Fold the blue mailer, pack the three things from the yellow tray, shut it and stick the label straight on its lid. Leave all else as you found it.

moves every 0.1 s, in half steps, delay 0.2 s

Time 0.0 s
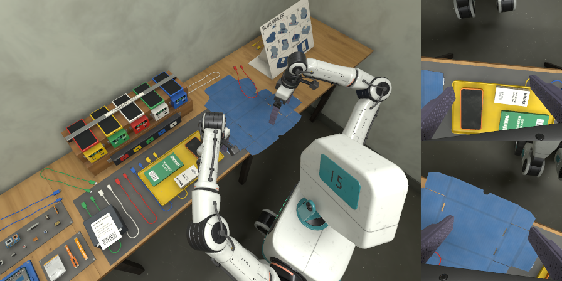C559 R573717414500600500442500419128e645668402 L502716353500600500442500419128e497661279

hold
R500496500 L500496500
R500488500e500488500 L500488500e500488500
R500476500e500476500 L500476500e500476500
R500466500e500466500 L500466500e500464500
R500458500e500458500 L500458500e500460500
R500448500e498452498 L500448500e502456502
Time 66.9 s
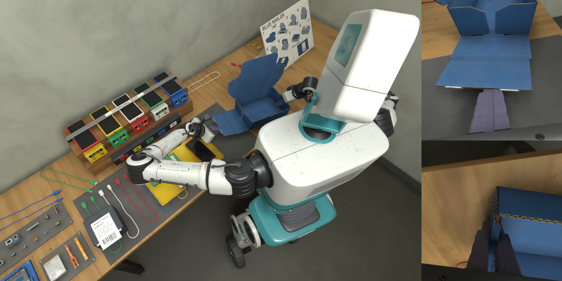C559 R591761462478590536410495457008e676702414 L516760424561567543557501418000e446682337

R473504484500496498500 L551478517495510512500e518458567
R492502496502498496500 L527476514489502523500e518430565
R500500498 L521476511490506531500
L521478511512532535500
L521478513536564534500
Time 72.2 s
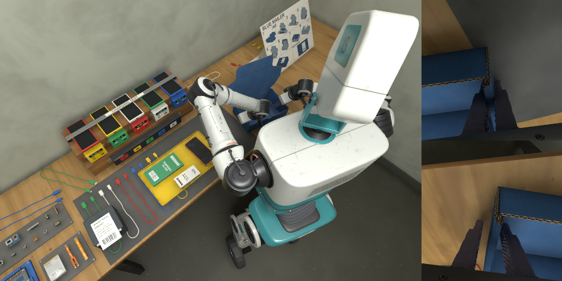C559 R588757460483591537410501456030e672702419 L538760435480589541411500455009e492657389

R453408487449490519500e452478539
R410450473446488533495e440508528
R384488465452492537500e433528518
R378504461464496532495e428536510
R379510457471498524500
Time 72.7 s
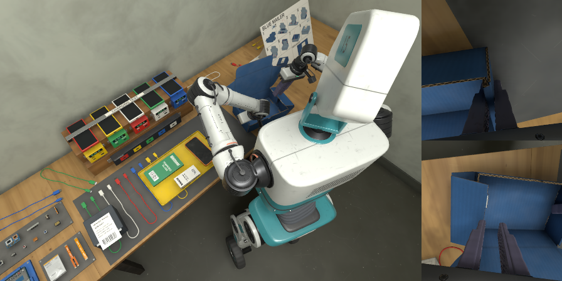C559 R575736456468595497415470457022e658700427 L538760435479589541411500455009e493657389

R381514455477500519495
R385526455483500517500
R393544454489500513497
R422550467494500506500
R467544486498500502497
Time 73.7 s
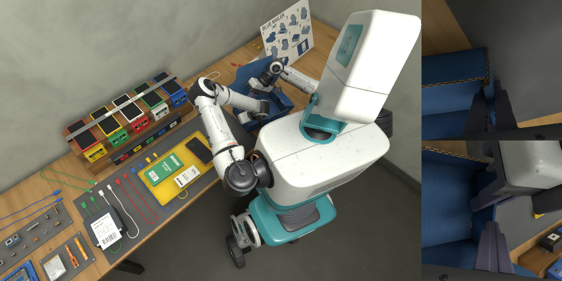C559 R536747441446580473427440468000e637711425 L538760435479589542411500455009e493658389

hold
hold
hold
R508544498503500490500
hold
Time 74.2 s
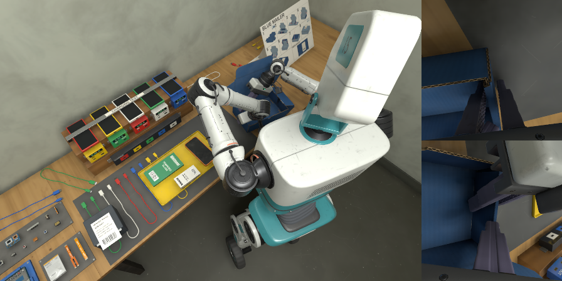C559 R535747441445579473428439468000e637712425 L538760435479589541411500455020e493657389

hold
hold
hold
hold
L498502504
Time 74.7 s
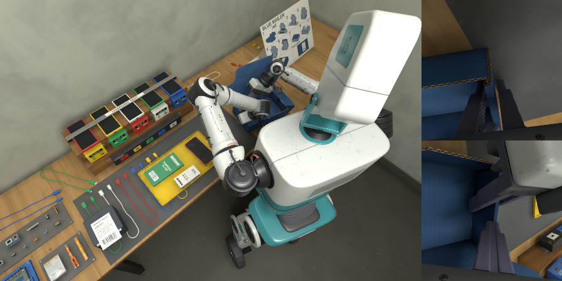C559 R535747441445579473428439468000e637712425 L538760435479589541411500455020e493657389

hold
hold
L498502502
hold
R506526498 L498502502500498500480
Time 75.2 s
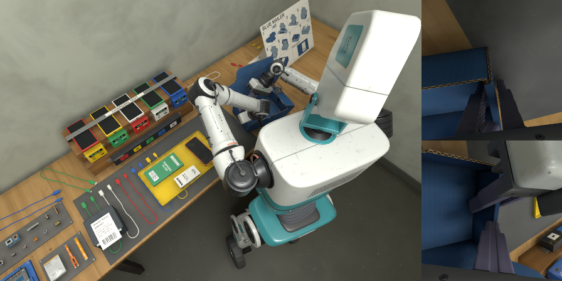C559 R535747441445579473428439468000e637712425 L538760435479589541411500455020e493657389

R504498498
R522466503e504488508
R557432515
R592426529500504498510
R606442538496506500509
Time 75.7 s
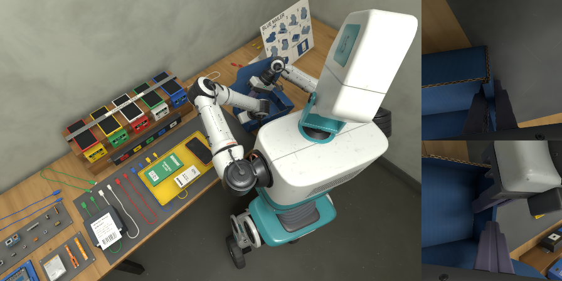C559 R541740442448581474425442467000e639709427 L537760435479589541411500455009e493658389

R613460543492506500518
R617472545490508501500
R617486545490510501535
R615500545490510501500
R613518545490510503528
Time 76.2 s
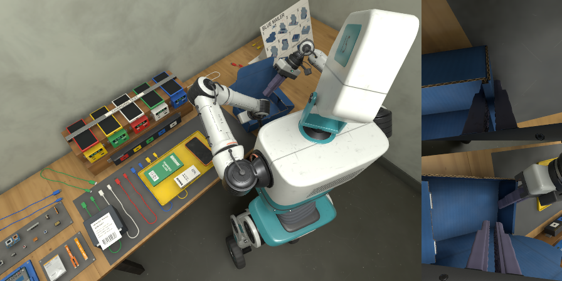C559 R572729454446579473424440477031e661702425 L537760435479589541411500455009e493657389

R609536546488510505500
R594558539488508507524
R570582526489506511500
R526572506491504511500
R475532485e491524490
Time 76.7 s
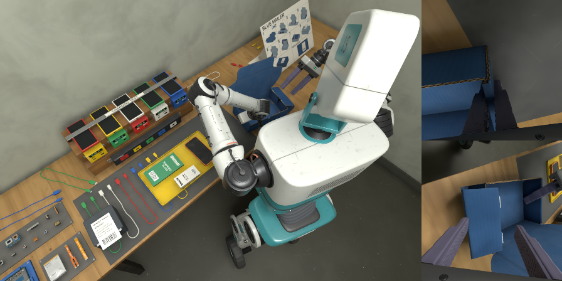C559 R598741465438572469427433490080e672702418 L537760435479589541411500455009e493657389

R445502477504498500492e486520499
R437498478512490497500
R447506485525482490480
R457516492543478479500
R472528496554482465500
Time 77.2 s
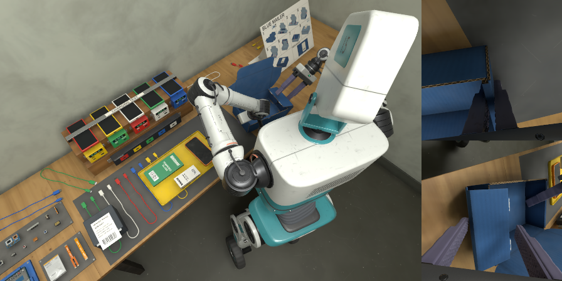C559 R587746460441575470427435480063e668706418 L537760435479589541411500454009e493658389

R488542495561494450500
R500548498565506450497
R506550500564512458500e493520488
R510544499554514471491
R512534501545512483500
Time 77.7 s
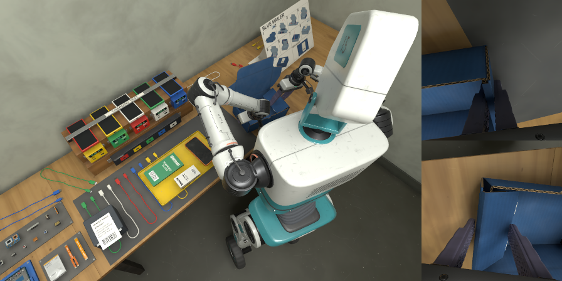C559 R584757459478596518412488455057e667706419 L538760435479589541411500454009e493658389

R512520503531508490488 L498502500500500500500
R512508505514504495500
R508500506502502500490
R508500506500500500490
R506498504500498502490
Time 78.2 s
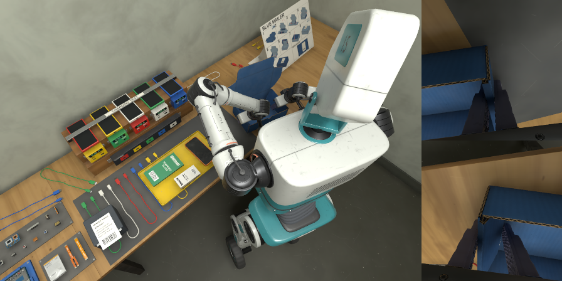C559 R587761460488590542408506460027e668709416 L537761435479589541411500455009e492658389

R508498504498498504490
R506498504496498504491
R506498504498498504491
R506498504498500502495
R504496504500502500495
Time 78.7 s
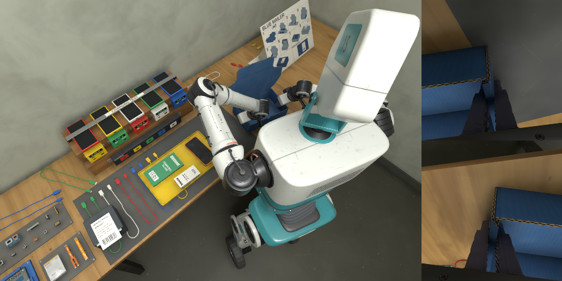C559 R588761460483590539410501457009e672707414 L538760436480589541411501455009e492658389

hold
R502496504
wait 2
R502502502500504498505 L496502496500498502521
R502504502 L498494496498498502500
L498458496492500498500
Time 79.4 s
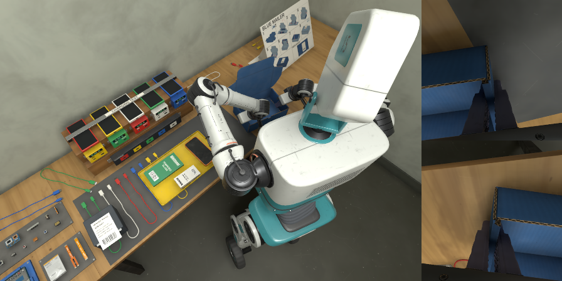C559 R588760460482590539410501457008e672707414 L538760436480589541411501455009e492658389

L502416496485500491509
L512392499480504473500
R500500500502500500500 L527394510479510455495
L558430537487512443500
L590472561494512438495
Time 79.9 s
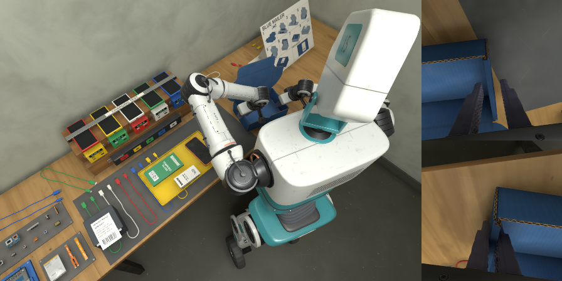C559 R589761461483590539409501458008e672707414 L539742435493595531410507457030e481647382

L604498572499508444495
L608506572501504456495
L612512566502502466496
L612518564502502472500
L608534560503500478495
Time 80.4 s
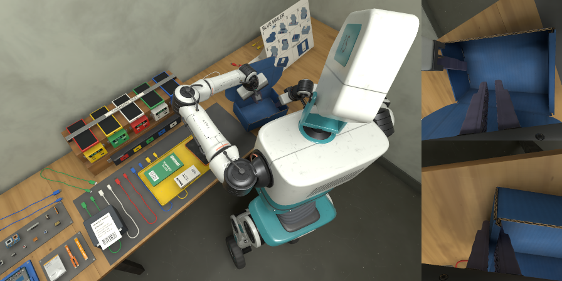C559 R588761461483590539409501458008e672707414 L564736452540588526420547463013e484665386

L597548550503500486495
L560550529502500494500
L519542509502500498497
L496538500
L494536496500498500495
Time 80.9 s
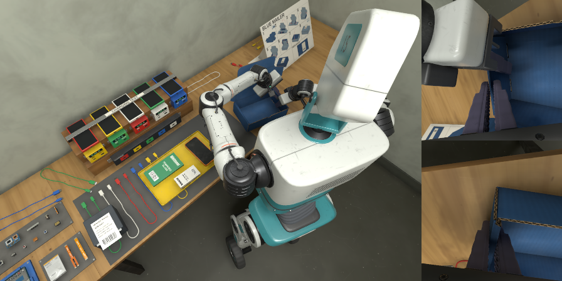C559 R589761461483590539409501458008e672707414 L586746464552581526427558464015e501678391

L492534496
L488534495496500506497
hold
hold
hold
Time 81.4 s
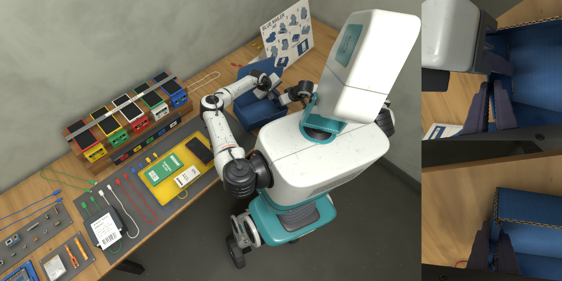C559 R588761460482590539409500458008e672707414 L586748464555579528429562466013e500680391

hold
hold
L490516495
L490500495494498508508e504478506
L492482496
R506498504 L496470496
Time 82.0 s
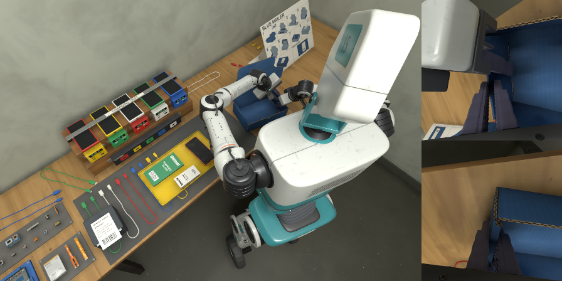C559 R588761460482590539410500457008e672707414 L586747464554580528428560465010e500679391

L500474498498500502494
L500492498498500502482
L502500500
L500502500500500500500
hold
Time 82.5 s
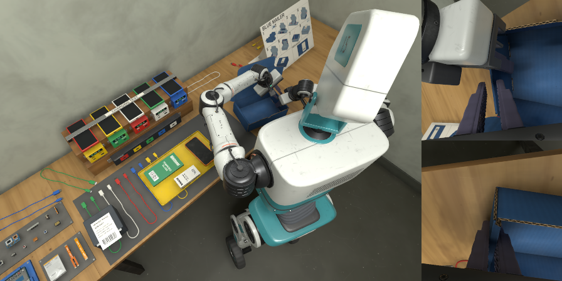C559 R588761461483590539409501458008e672707414 L586743464552581527427558464000e500675392

L500500500
L500508500
L498524498
L498538498
L496540498
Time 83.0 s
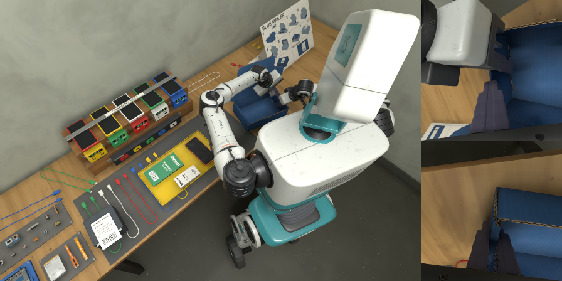C559 R589761461483590539409501458008e672707414 L585745464552581527427559464000e500676391

L496538498
hold
hold
L496534498
hold
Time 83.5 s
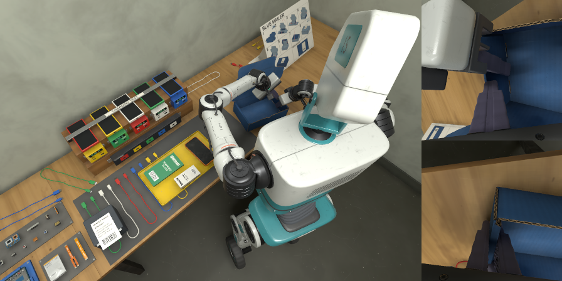C559 R589761461482590539409501458008e673707414 L585747464555579528429561465000e499679391

R498498500500500498509
hold
hold
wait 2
R498498500500500500509
hold
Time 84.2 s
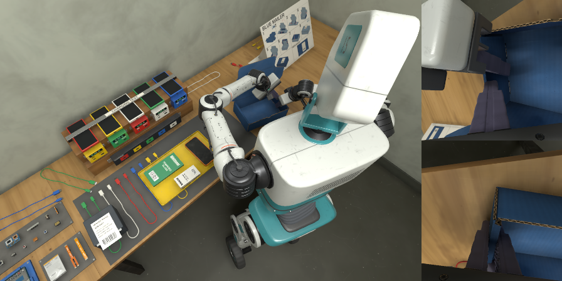C559 R589761461483590539409501458009e672707414 L585748464555579528429561465000e499680391

hold
L496530498
hold
hold
R498498502500500498513
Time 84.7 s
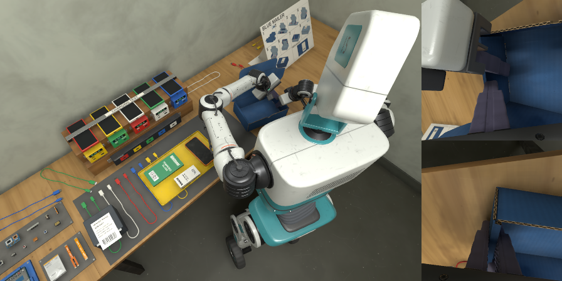C559 R589761461483590539409501458009e673707414 L585748464555579528429561465000e499680391

R500500502
hold
R500500504500500500500 L496526498
L490508499
R500502502 L478484495
L455448481498498508500
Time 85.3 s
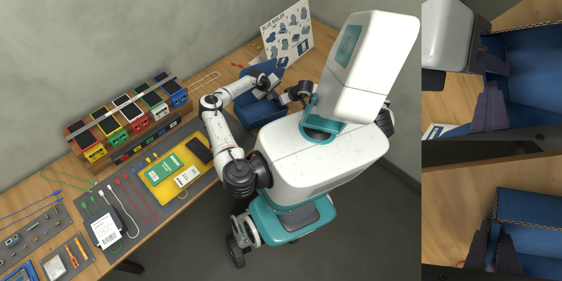C559 R589761461483590539409501458022e672707414 L585748464554579528429561465000e499679391

R500494496 L434414460498496508510
R507464484 L414422437493492514500
R514432471 L405444423489490521520
R518406459 L399462418487486523500e435422458
R517394451498500500516 L395470416485482523505
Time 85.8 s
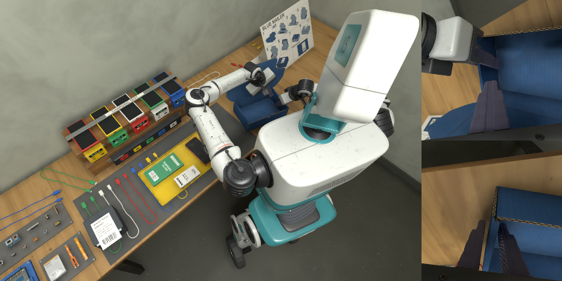C559 R590756459483590539409501458022e674704415 L569732453545585527425553459012e481662384

R503388450492506498500 L393474418483476519500
R485392453482512495540e442458566 L391476422481468515500
R455402457469520492540e401438590 L385480427481462509500
R430414462461528490540e375420591 L384480429482458505504
R406426469465536492536e370408576 L382480431482454501500
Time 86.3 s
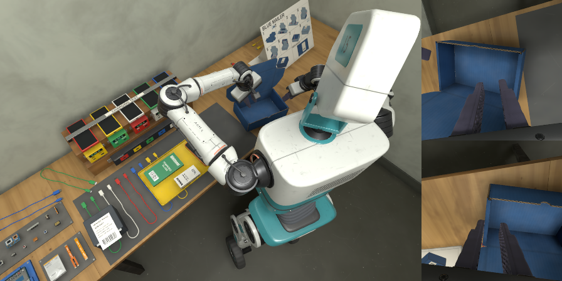C559 R590727446487594532407499464047e664692428 L541724432525594522430534437026e464648368

R394440476472542494533e373402552 L382480433482450499500
R387452483478544495500e382394531 L384480433480446497500
R383458487482546497516 L382482433482446497500
R383460489484546499500e392396496 L380482435482444495500
R389464488484542499500e407390483 L380482435482444495500
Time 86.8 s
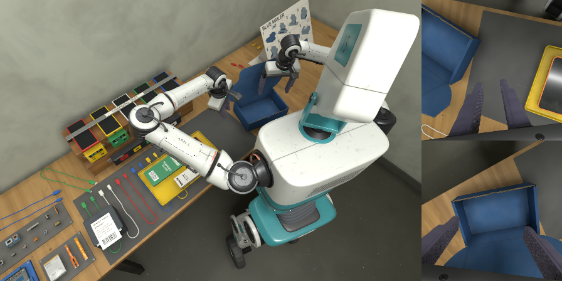C559 R563710439501600508400501500120e629668440 L509719414517597517467522408030e449646342

R430474498492528500500e443434483 L382482435482444495500
Re480480493 L382482437482442495500
R498502502 L382480437482442495500
L390482440484446495500
L430490462490466499500
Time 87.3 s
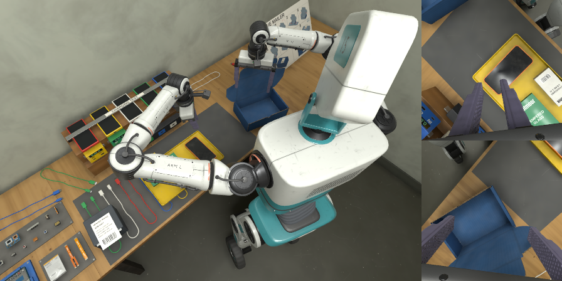C559 R545704437504600498403504525126e616652437 L477714396516598510519507402030e443652316

hold
L498498500
L500500500
hold
hold
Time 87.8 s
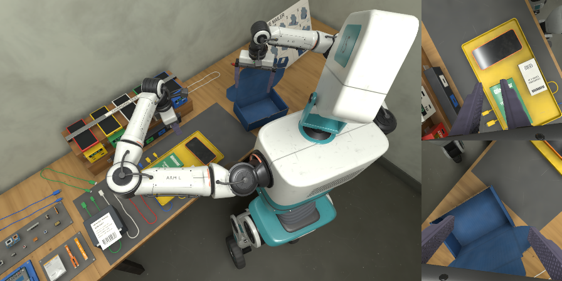C559 R545704437503600498403503525126e616652437 L466712390515599507539501408030e443654311

R500500498 L500500498
R500498498
R498498498 L500498498
hold
hold
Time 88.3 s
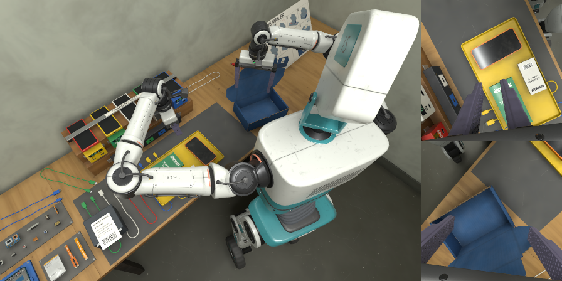C559 R544704437503600498403503525126e616652437 L465712389515599507538501408030e443655311

hold
B500500503
B500500510
B501500520
B502500530
R498500498 L498502498 B503500540
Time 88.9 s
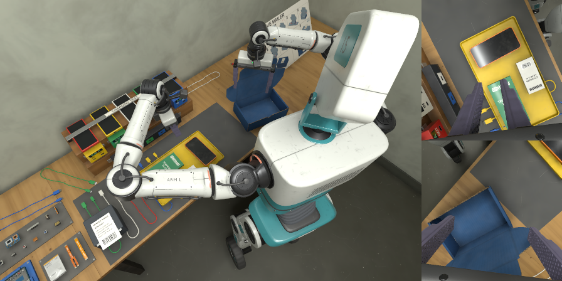C559 R541704436503600499402503522126e613652438 L464712386515599508541501409030e444655307

B503500549
B503500557
L500500498 B504500563
B504500569
R498500500 B504501573
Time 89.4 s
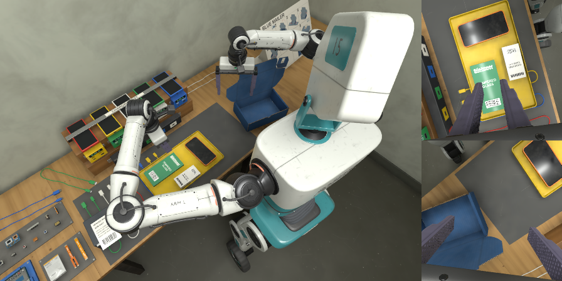C559 R520704428503600499400503503126e590652444 L454712363513599511558501418030e450655282

B505501577
B505500579
L500500500 B505500580
B505500579
B505500578
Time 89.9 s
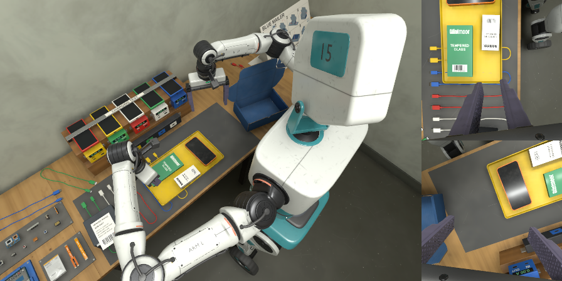C559 R492704408503600500404503474126e554652444 L448712328510599514579501439030e467655248

B504501575
B504501570
B504500564
R500500500498500500500 B504500557
R500500502 B503500550
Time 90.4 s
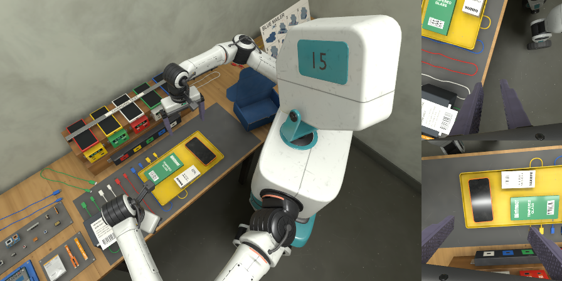C559 R473703383503600501415503448126e522652435 L452712293505599516593501463030e492655222

R500500502 B502500541
L500500502 B502500532
R502500502 B502500522
B501500512
R500500502 L498500502
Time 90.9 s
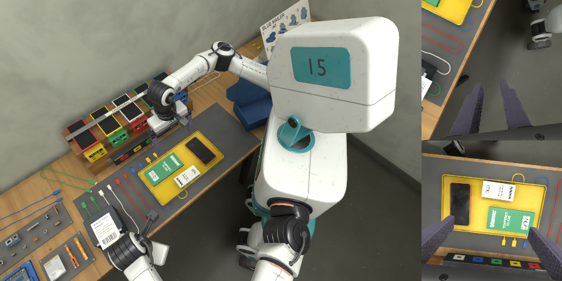C559 R465703369503600501423503436126e507652427 L457712277503599517597501476030e508655212

hold
hold
hold
hold
R506536492500536500488e504494506
R511572483500570502476e502504508
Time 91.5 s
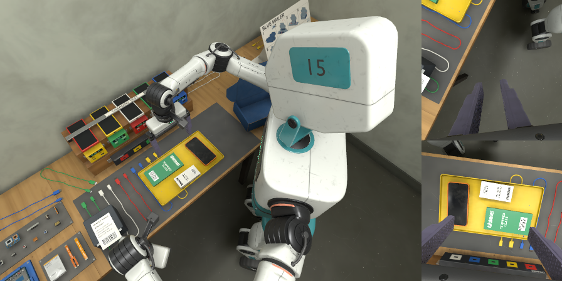C559 R465703368503600501423503436126e507652427 L457712276503599517597501477030e508655212

R513586481502584502500
R513586481500584502464
R513586481500584502500
R513586483500584502469
R513586481500584502500
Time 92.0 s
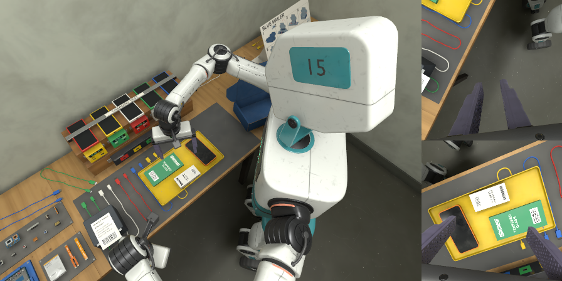C559 R468723364502600500400502496099e506658428 L457712276503599517597501477030e508655212

R513586481500584502488
R513584481500584502500
R511578483500580502500
R507548490500550502500
R502516496
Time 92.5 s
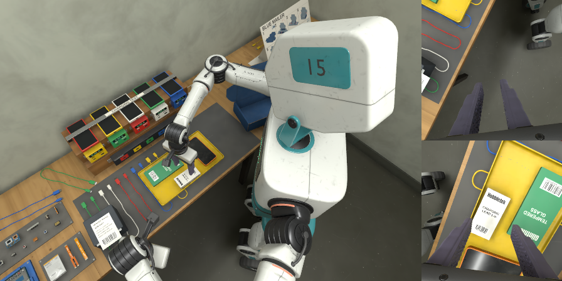C559 R471746359500600500427500568067e505669425 L457712276503599517597501477030e508655212

R500500500500502500500
hold
R500504500
R498522500
R496542500
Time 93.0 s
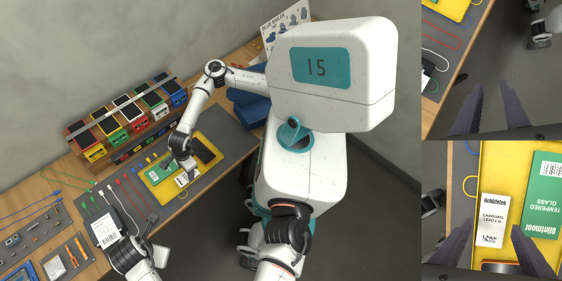C559 R472751358500600500437500578067e504670425 L457712276503599517597501477030e508655212

R498546500
R500538502500500500496
R500520500
R500506500
R498500500500500500496
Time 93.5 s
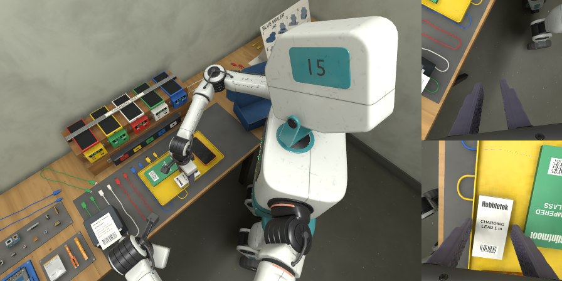C559 R472760358500600500437500578063e504675423 L457712276503599517597501477030e508655212

hold
R500500500500500500496
hold
R500500500500500500496
hold
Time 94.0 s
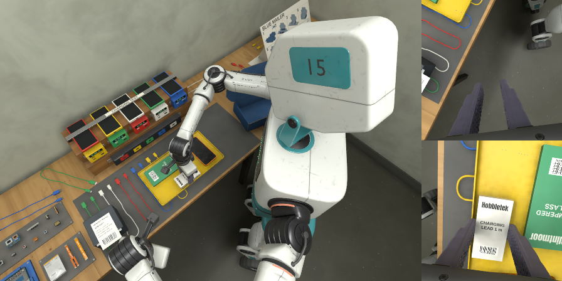C559 R472760358500600500437500578054e504675423 L457712276503599517597501477030e508655212

hold
R500498500
R500492500
R502482504500504500500
R507464520500524500500
R516450537500546500500e517464543
R523464551500566500500
